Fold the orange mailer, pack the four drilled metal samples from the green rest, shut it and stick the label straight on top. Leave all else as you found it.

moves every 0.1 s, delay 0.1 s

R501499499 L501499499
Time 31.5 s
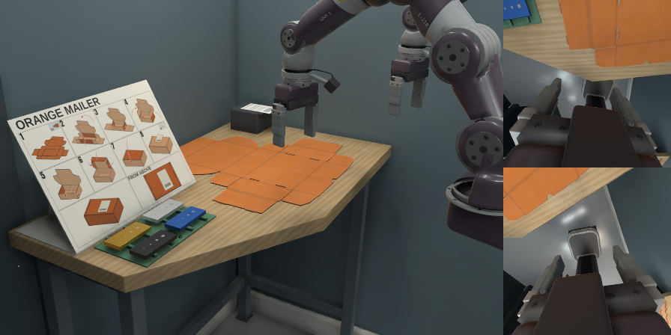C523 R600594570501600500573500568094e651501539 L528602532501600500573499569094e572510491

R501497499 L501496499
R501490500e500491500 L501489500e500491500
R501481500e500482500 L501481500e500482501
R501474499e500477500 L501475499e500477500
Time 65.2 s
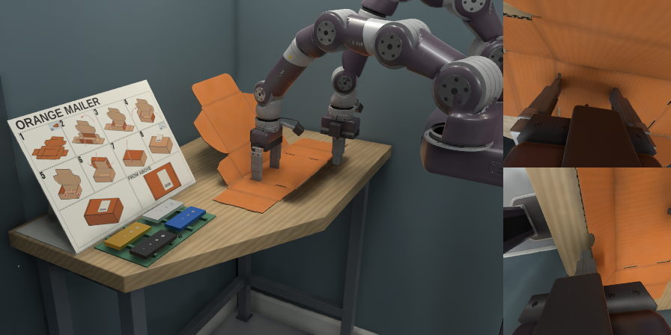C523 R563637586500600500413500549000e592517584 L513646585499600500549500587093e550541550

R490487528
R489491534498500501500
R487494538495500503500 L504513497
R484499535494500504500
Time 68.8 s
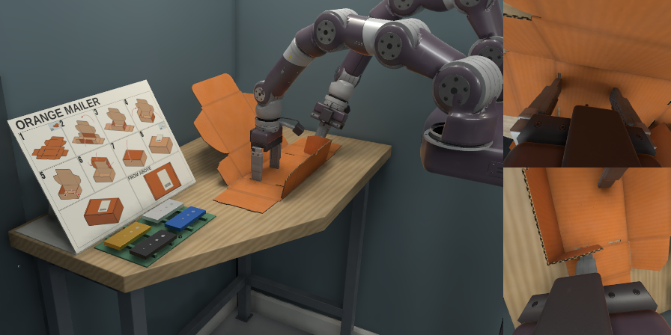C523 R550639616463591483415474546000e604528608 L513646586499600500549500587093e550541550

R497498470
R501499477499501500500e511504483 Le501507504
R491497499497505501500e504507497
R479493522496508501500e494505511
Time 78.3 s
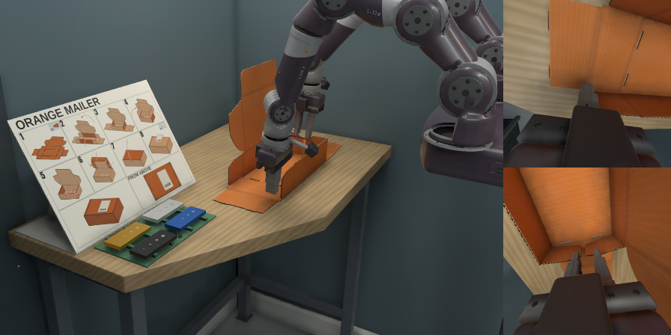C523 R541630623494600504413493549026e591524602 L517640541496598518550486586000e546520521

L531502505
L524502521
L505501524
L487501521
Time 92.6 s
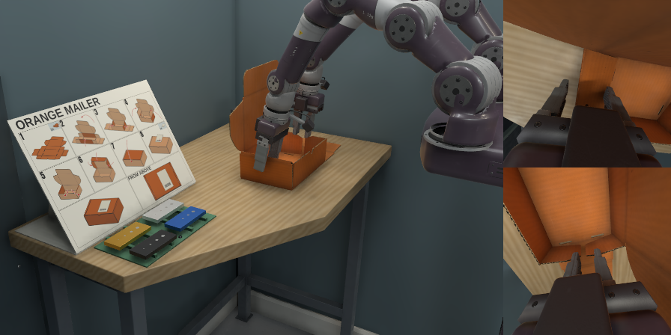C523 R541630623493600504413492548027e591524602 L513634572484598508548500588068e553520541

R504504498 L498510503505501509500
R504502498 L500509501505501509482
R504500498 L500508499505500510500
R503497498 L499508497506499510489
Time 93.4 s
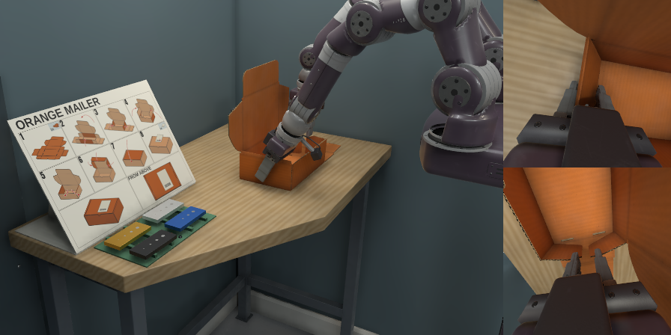C523 R542629622495600503413494548029e592524602 L511642572459588523548500588037e565534532

hold
L500505498500500501490
L500505498501500501490
L500505498501500500490
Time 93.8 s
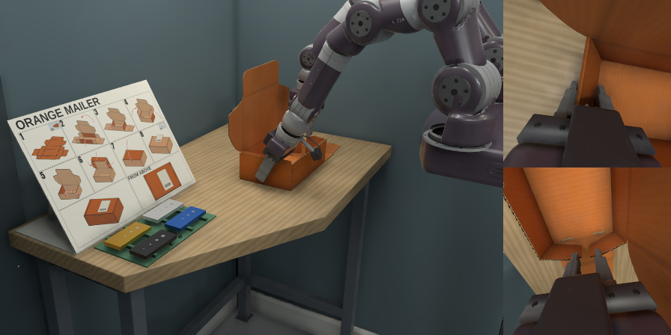C523 R542629623495600503413494548029e592524602 L511642572459589522548500588037e565534532

L500505498500500501490
L500505498500500501490
hold
hold
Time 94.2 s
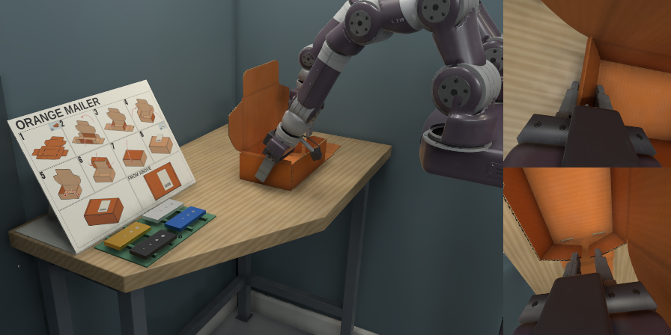C523 R541629622495600503413494548029e592524602 L511642572460589522548500588033e565534532

L500504499
hold
R501499500 L500504499501500501490
hold
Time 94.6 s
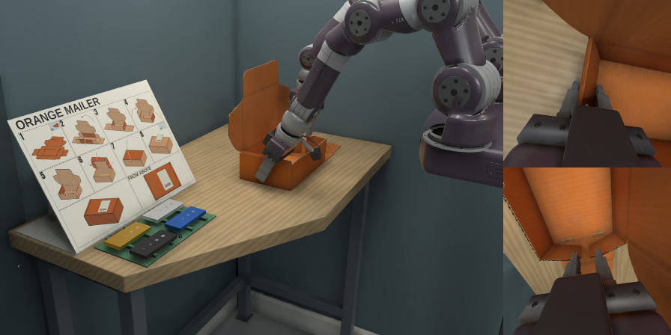C523 R541629622495600503413494548029e592524602 L511642572460589522548500588031e565534532

hold
hold
L501504500500500502490
R501499499
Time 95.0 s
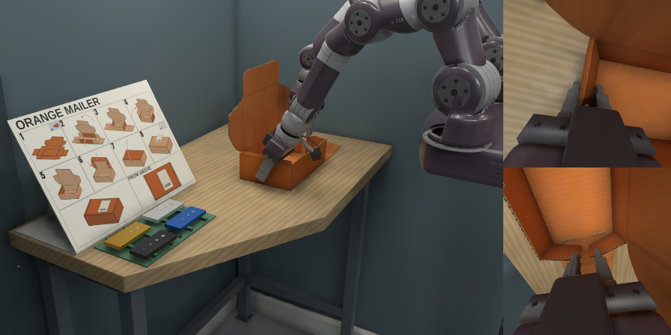C523 R542629622495600503413494548029e592524602 L511642572460589522548500588029e565534532

R502499499 L500504500500500502490
R502499499 L500504500500500501490
L500504501501500502490
L500504501500500502490
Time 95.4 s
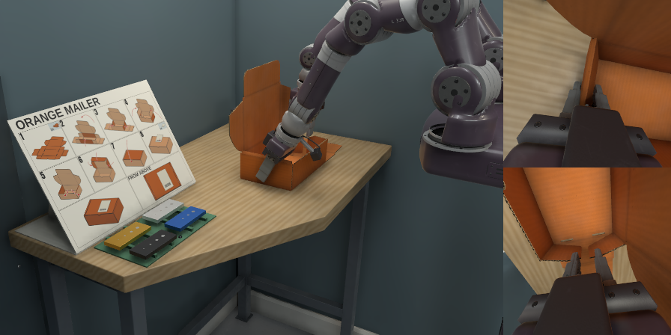C523 R542629622495600503413494548029e592523602 L511642572460589522548500588026e565534532

L500504501500500502490
L500504501500500501490
L500504501500499501490
L499504501500499502490
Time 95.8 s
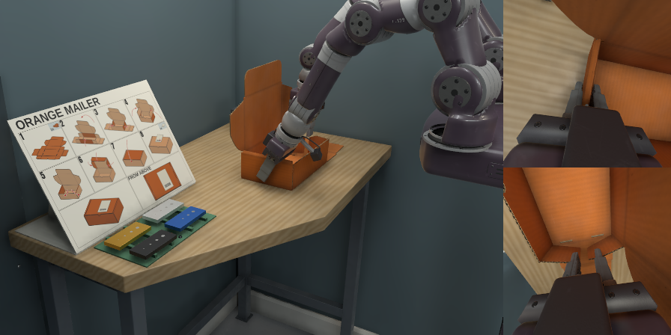C523 R542628622495600503413494548029e592523602 L511642572460589523548499587020e565534532

L500504501500500502491
L500504501499500502491
L500504501499499502492
L500504501500499501492
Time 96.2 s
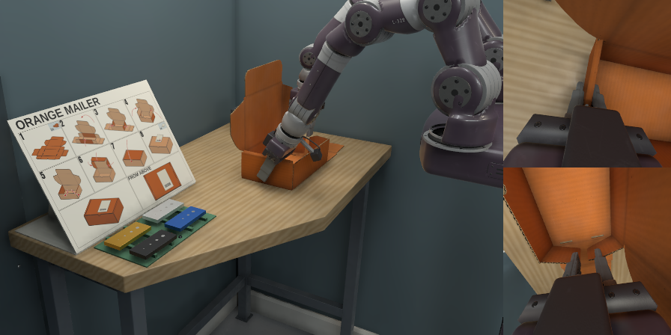C523 R542628622495600503413494548029e592523602 L511642572460589523548499587015e565534532

L499503500500500501492
L499503500500500502492
hold
hold
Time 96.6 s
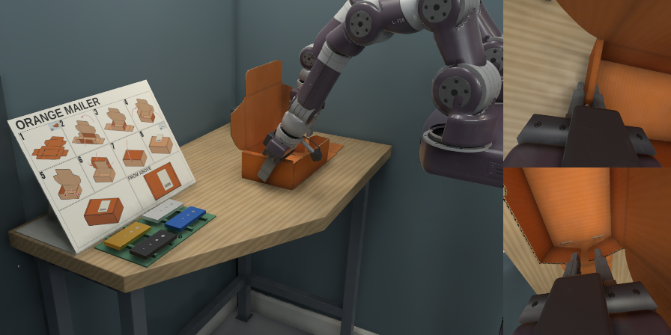C523 R542629622495600503413494548029e592524602 L511642572460589523548499587014e565534532

hold
L500503501500499501500
hold
hold
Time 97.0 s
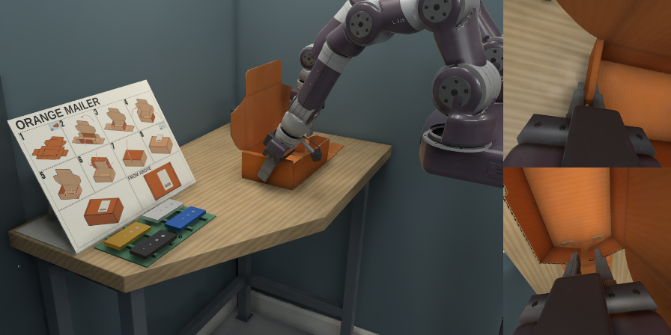C523 R542628622495600503413494548029e592523602 L511642572460589523548499588014e565534532

L499503500
hold
hold
hold
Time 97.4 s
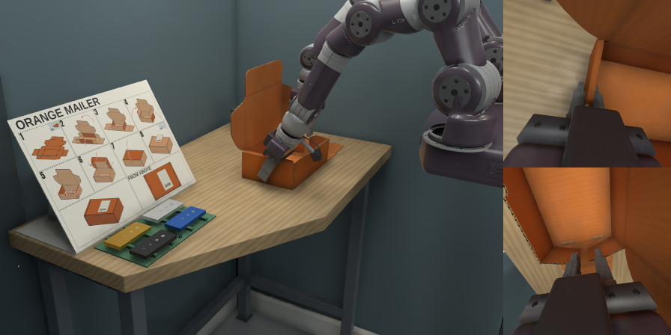C523 R542628622495600503413494548029e592523602 L512642572460589523548499588013e565534532

hold
hold
hold
L499500501
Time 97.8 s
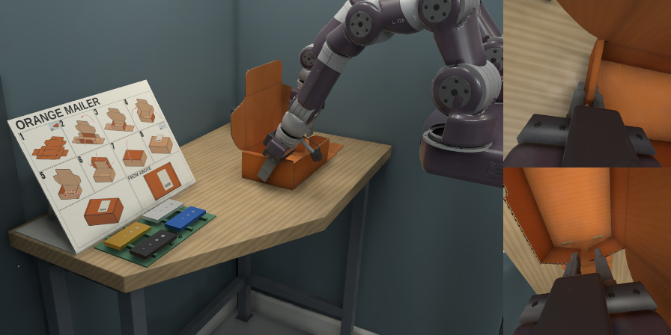C523 R542629622495600503413494548029e592523602 L512642572460589523548499588013e565534532

L499497500
L499496500
hold
hold
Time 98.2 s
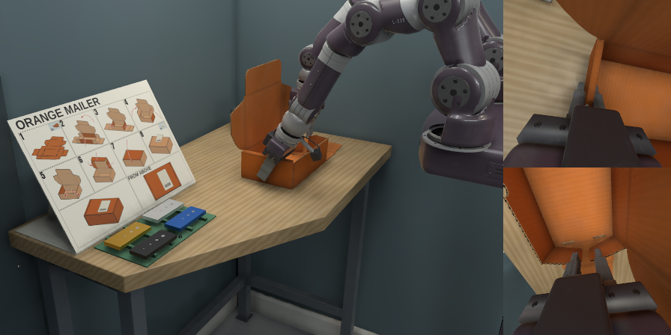C523 R542629622495600503413494548029e592523602 L511642572459589522548500588013e566534532

hold
L501499500
hold
hold
hold
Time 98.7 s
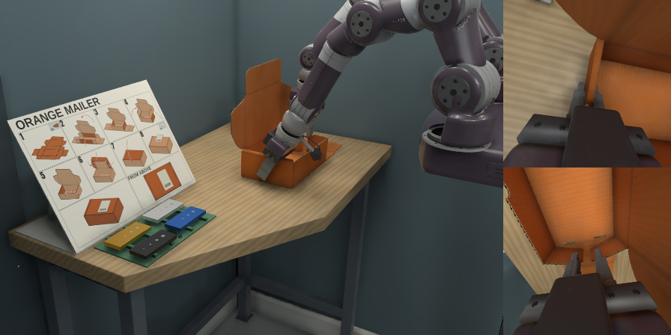C523 R542629622495600503413494548029e592523602 L511642572459588522548500588013e566534532

L501499499
L501498498
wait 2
L501499500
hold
L501501500500501500506
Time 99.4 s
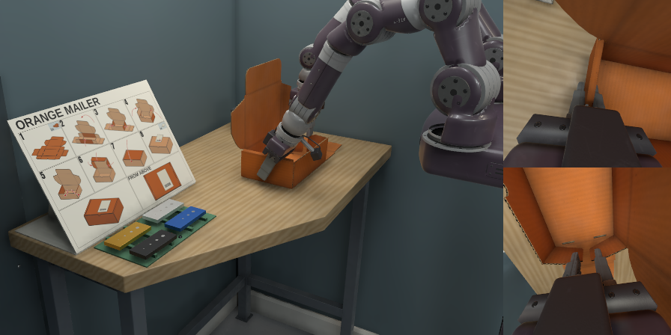C523 R542629622495600503413494548029e592523602 L511641572459588522548500588013e566534531

L500504499
L500506498500501500500
L500505498500501501500
L500507498500501501506
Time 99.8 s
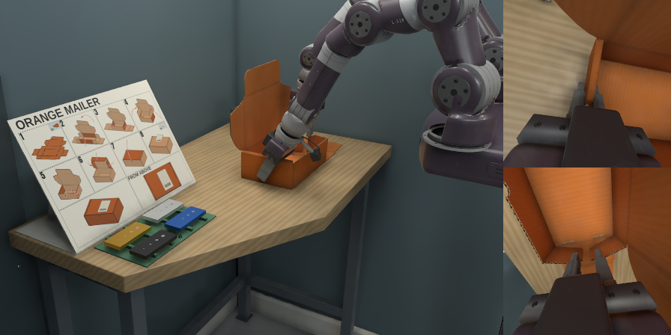C523 R542628622495600503413494548029e592523602 L511642572460589522549500587013e565534532

L500508498
L500509498
hold
L500509498
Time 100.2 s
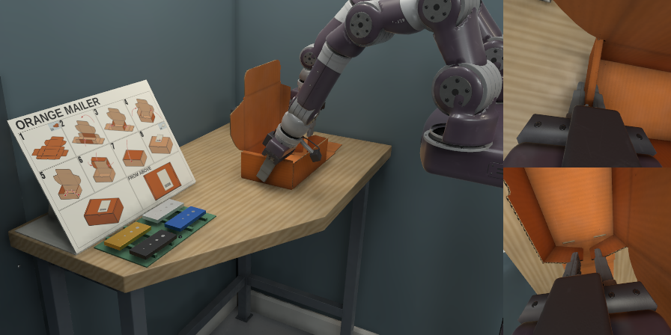C523 R542629622495600503413494548029e592524602 L511643572460589522549500587013e565535532

hold
hold
L500511498
L500513498
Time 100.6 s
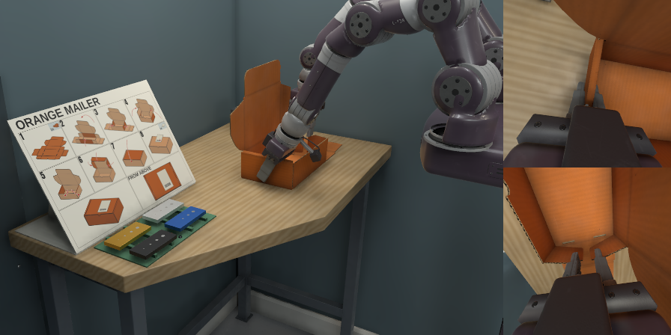C523 R542629622495600503413494548029e592524602 L511643572460589522549500587013e565535532

hold
L499512498501501501506
hold
hold
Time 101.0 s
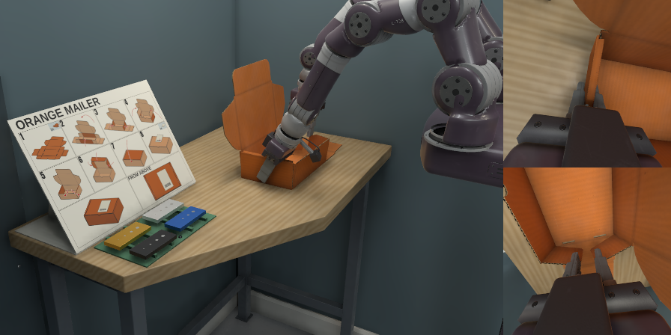C523 R542629622495600503413494548029e592524602 L511643572460589522549500587013e564535532

hold
hold
hold
L499513498
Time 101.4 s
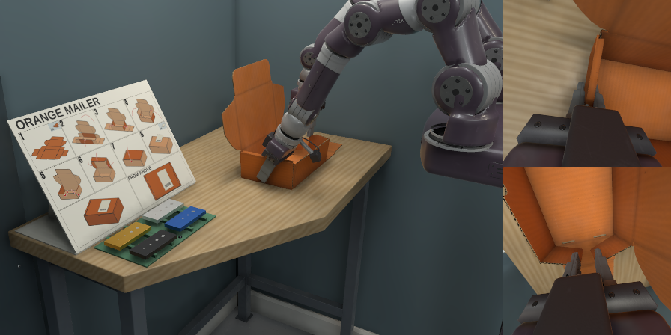C523 R542628622495600503413494548029e592524602 L511643572460589522549500587013e564535532

L499514498
hold
hold
hold
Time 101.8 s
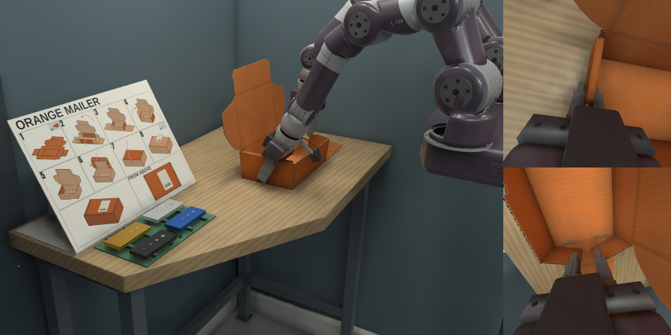C523 R542628622495600503413494548029e592524602 L511643572461589522549500587013e564535532

hold
hold
hold
hold
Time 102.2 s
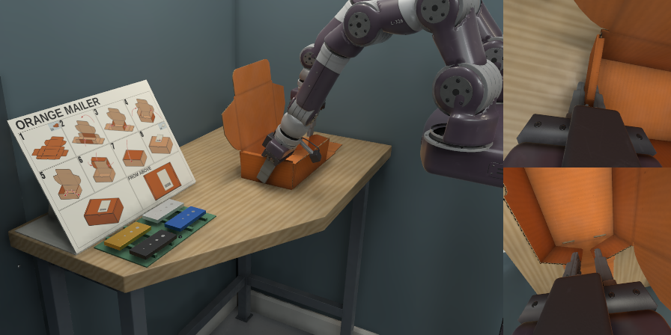C523 R542628622495600503413494548029e592524602 L511643572461589522549500587013e564535532

hold
hold
hold
hold
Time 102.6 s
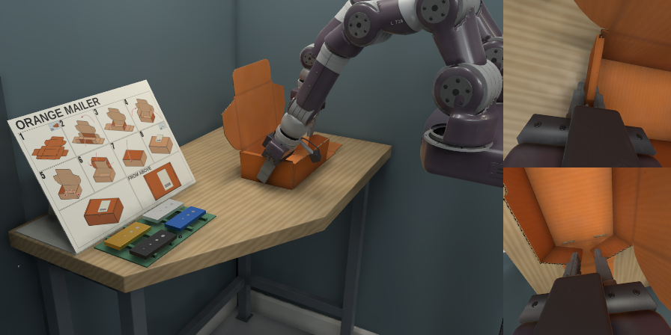C523 R542628622495600503413494548029e592524602 L511643572461589522549500587013e564535532

hold
hold
hold
L499511498501500502504
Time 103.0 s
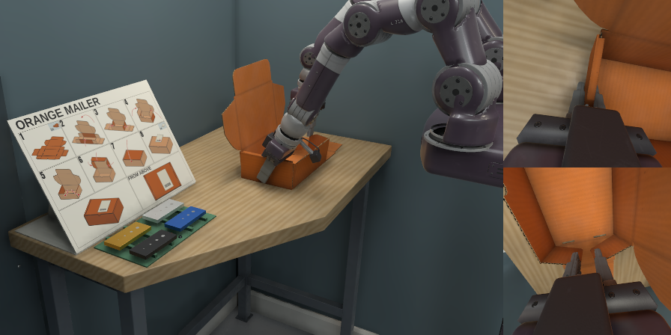C523 R542628622495600503413494548029e592524602 L511643572461589522549500587013e564535532

L499509498
L499507498
L499505498
hold
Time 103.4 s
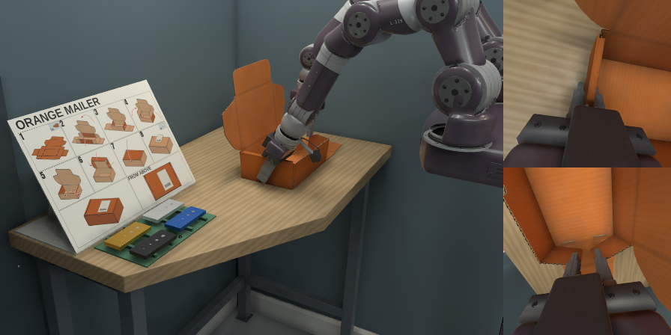C523 R542629622495600503413494548029e592524602 L511644571461589522548499588013e564535532

hold
hold
L499507498500501502507
L499509498
L498511499
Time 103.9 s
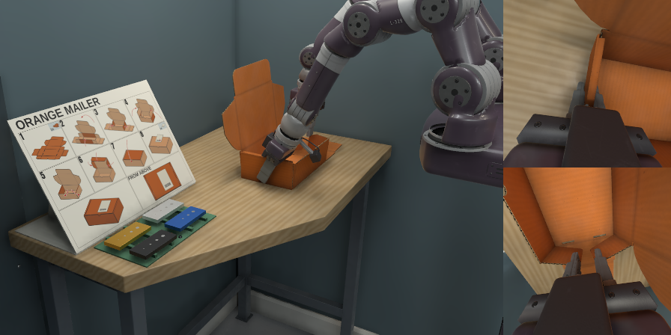C523 R542628622495600503413494548029e592523602 L511644571461589522548500588013e564535532

L498513499
hold
hold
hold
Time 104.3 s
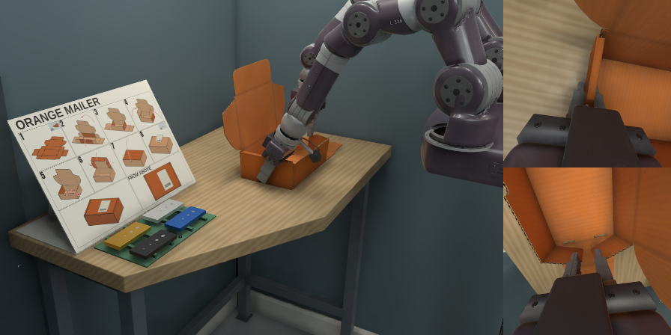C523 R542628622495600503413494548029e592524602 L511644571461589522548500587014e563535533

hold
hold
hold
hold
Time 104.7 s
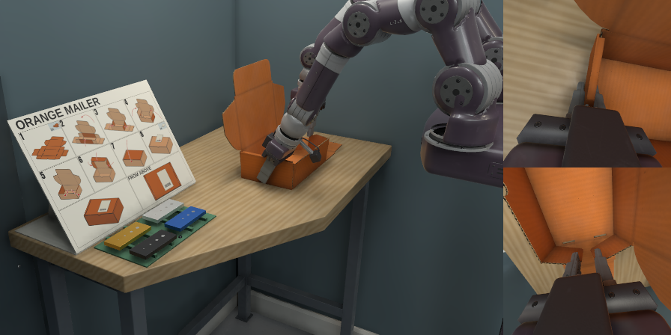C523 R542628622495600503413494548029e592524602 L511644571461589522548500587014e563535533

hold
hold
L498513499501501503508
L498514499
L498515499
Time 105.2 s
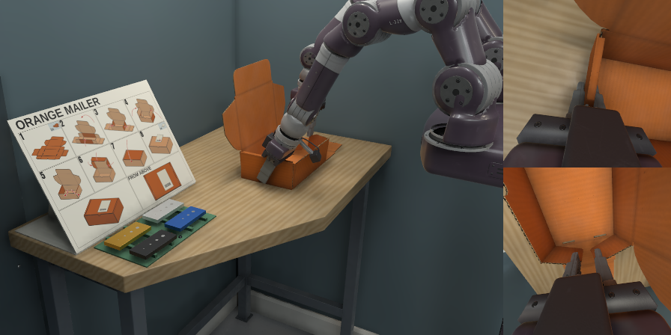C523 R542628622495600503413494548029e592524602 L511644571461589522549500587014e563535533

L498516498
hold
L499517498
hold
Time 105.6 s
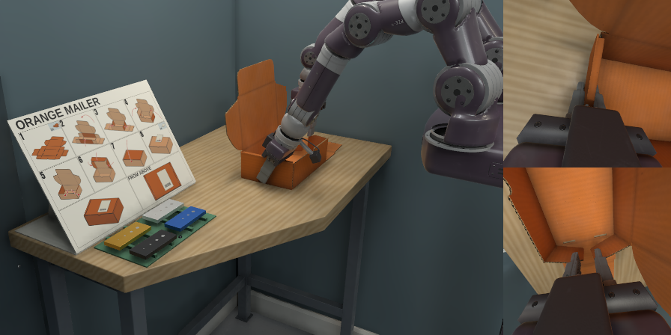C523 R543628622495600503413494548029e592524602 L511644571460589522549500587014e563536532

hold
hold
L499517498501501502490
hold
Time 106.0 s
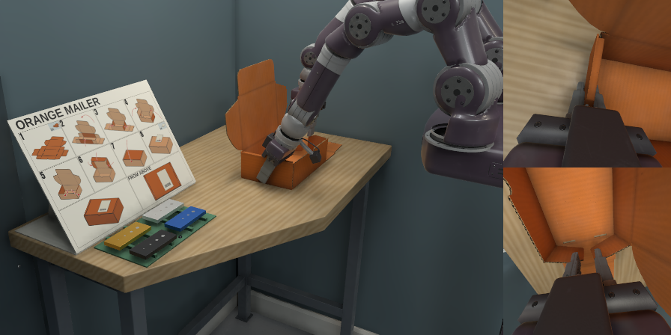C523 R542628622495600503413494548029e592524602 L511644572460589522549500587014e564536532

hold
hold
L502517496500500501500
hold
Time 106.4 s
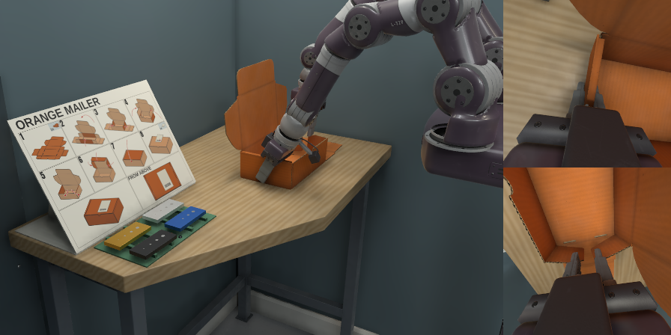C523 R542628622495600503413494548029e592524602 L510644572460589523549499587013e564536532

hold
hold
R499491499 L501515496
R500485503500500500515 L501513496
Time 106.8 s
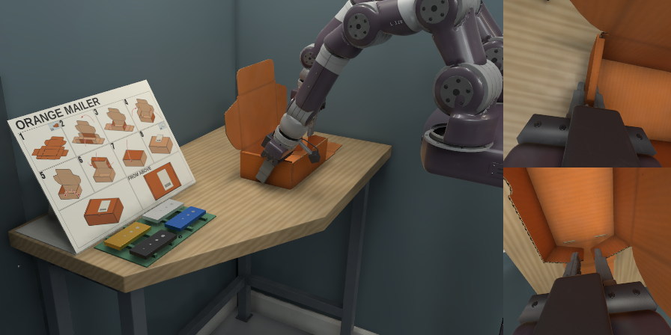C523 R542628622495600503413494548029e592524602 L511644572460589523549499587013e563536533

R507491519499501498500
R517501532498501496517
R519509531498501496500
R512514521
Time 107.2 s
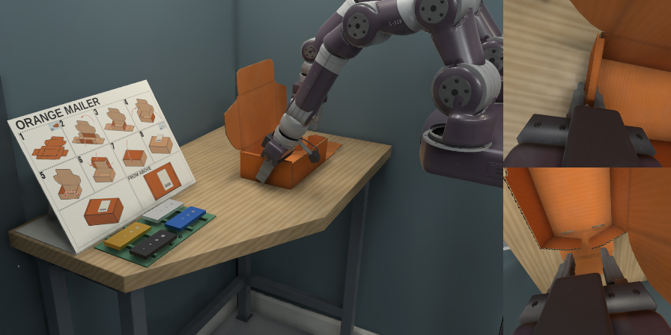C523 R546625629497600501413497549050e594522606 L511644572461589523549499587013e563535532

R505527509500500498500
R500535498
R491526483
R483510469
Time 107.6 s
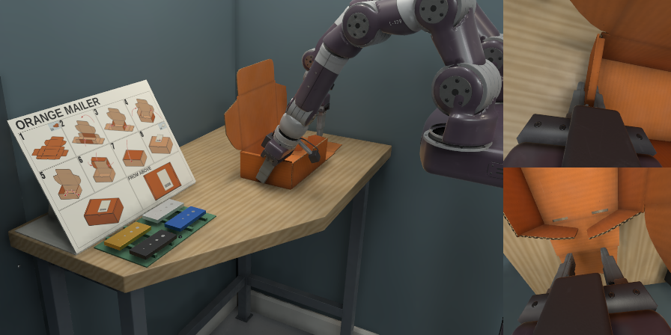C523 R549636635501600500413501549050e592530611 L511644572461589523549499587013e563535532

R479501462
R479499462500500501510
R481499466
R483500471500500500530
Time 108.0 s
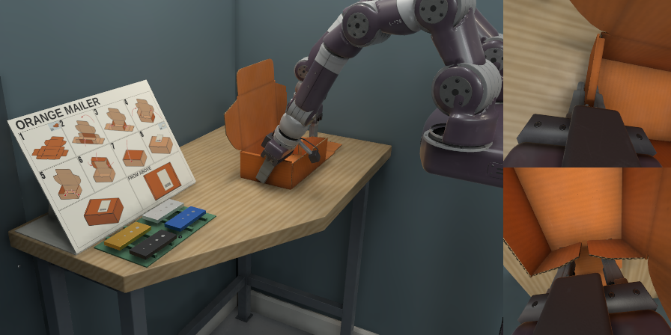C523 R541638621500600500413500550054e588532603 L511644572461589523549499587013e563535532

R487500477
R489499483500500501510
R491499491
R493500497
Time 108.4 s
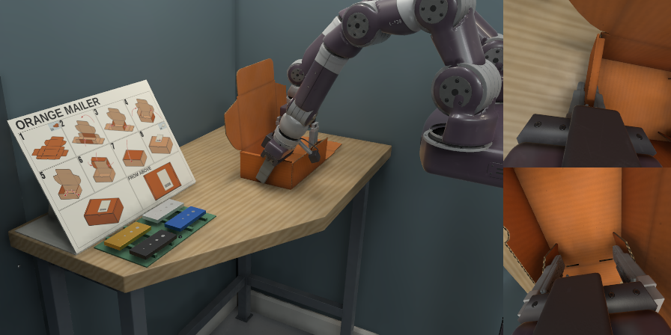C523 R535638612500600501413500550094e585534597 L511644572461589523549499587013e563535532

R501500497
R509499493
R509499494
R504500497
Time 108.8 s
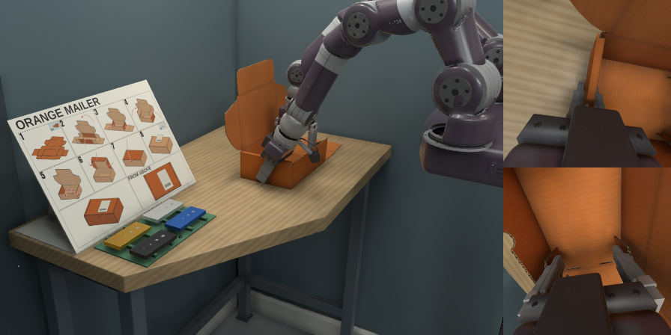C523 R536638610499600501413499550094e585533596 L511644572461589523549499587013e563535532

hold
hold
hold
hold
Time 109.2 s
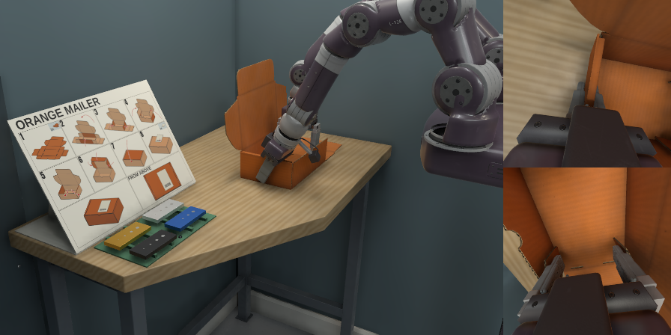C523 R537638609499600501413499550094e585532596 L511644572461589523549499587013e563535533

R499500499
hold
hold
hold
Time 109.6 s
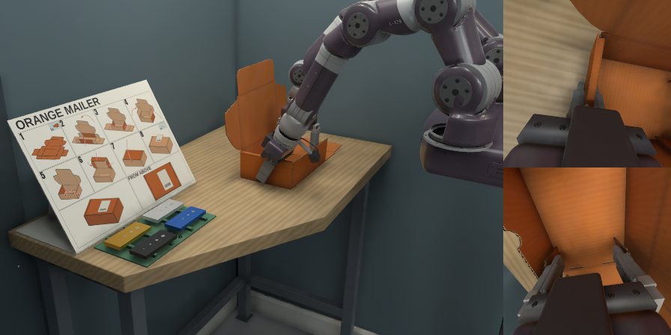C523 R536638609499600501413499550094e585533596 L511644572461589523549499587013e563535533

R502480503500507500490
R505461508500514500490
R509460514500518500472
R513472518500520499464
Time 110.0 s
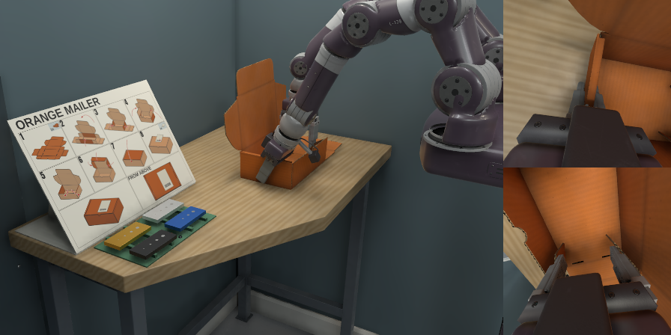C523 R537631611499600501418499558083e588527596 L511644572461589523549499587013e563535532

R515485523499522499500
R517493527500524499493
R518499529500526499500
R517499529500526500492
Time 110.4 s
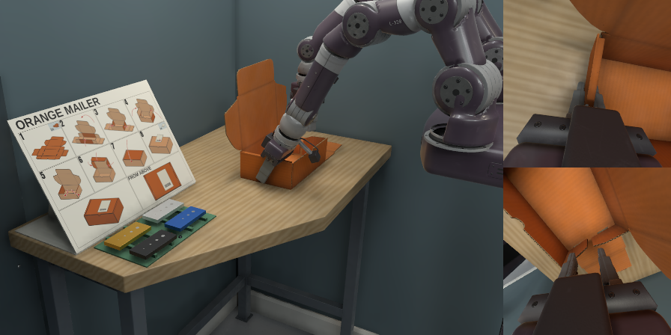C523 R544623620500600500440500580040e593521601 L511644572461589523549499587013e563535533

R517501529500525500500
R516503529500525500492
R515507529500525499500
R514510528500525499492
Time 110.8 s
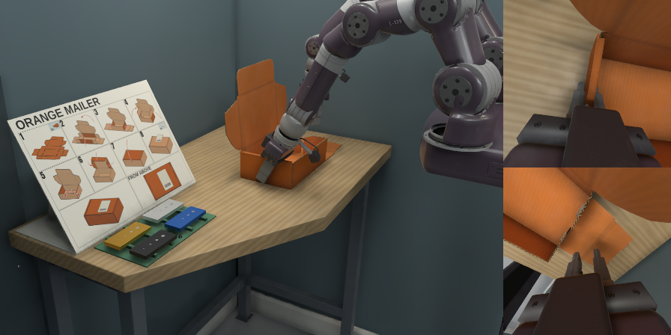C523 R551623633500600500473500596024e597520608 L511644572461589523549499587013e563535532

R513511528501525500500
R513511528501525500493
R513511528501526500500
R513512528500525500491
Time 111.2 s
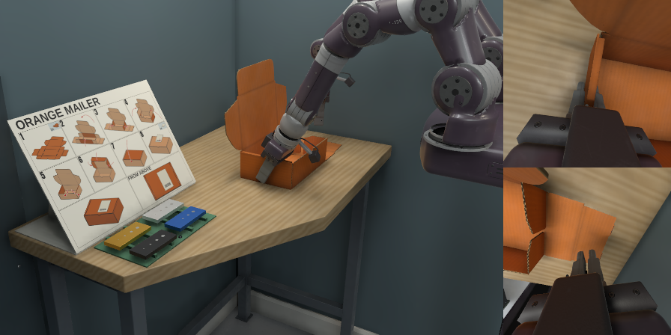C523 R556628645500600500510500599009e598524615 L511644572461589523549499587013e563535532

R512512527500525500500
R511516524501524500500
R507526516501515500500
R504535508501506500500
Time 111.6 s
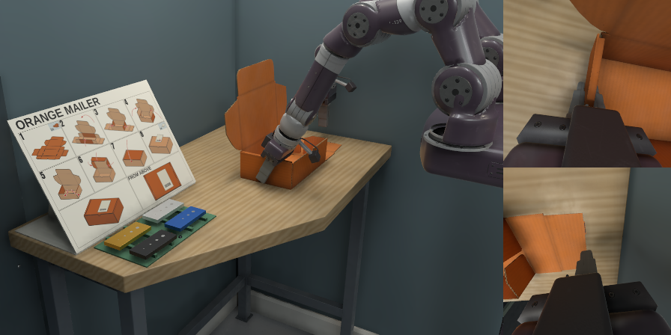C523 R562634657501600500545500589000e600530623 L511644572461589523549499587013e563535532

R501526502
hold
hold
hold
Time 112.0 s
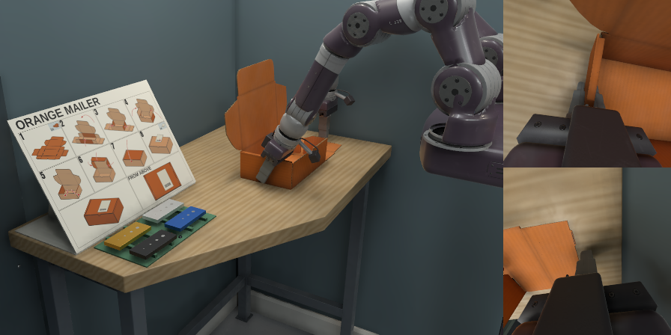C523 R563644659501600500550500586000e599538626 L511644572461589523549499587013e563535532

hold
hold
hold
hold
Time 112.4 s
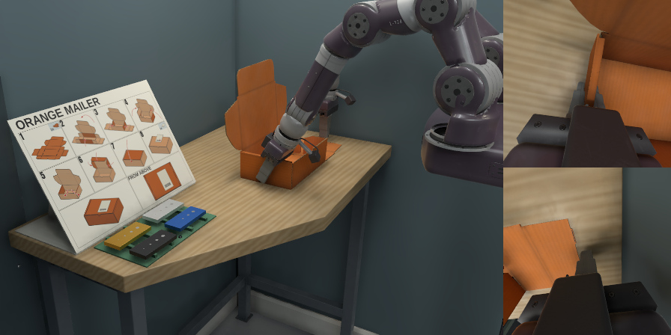C523 R563644659500600500550500587000e599537626 L511644572461589523549499587013e563535533

R499498499
hold
hold
hold
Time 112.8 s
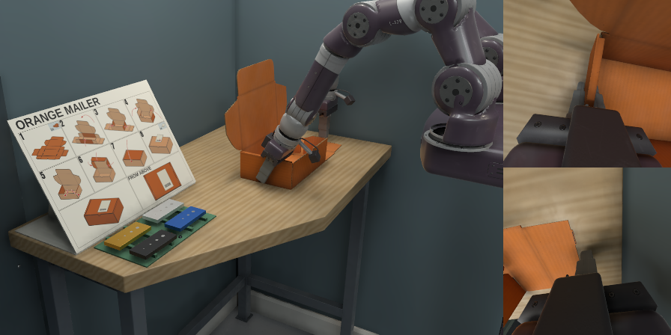C523 R562644659500600500550500587000e599537626 L511644572461589523549499587013e563535533

R499503498
R499507497
R499509496
R499508496
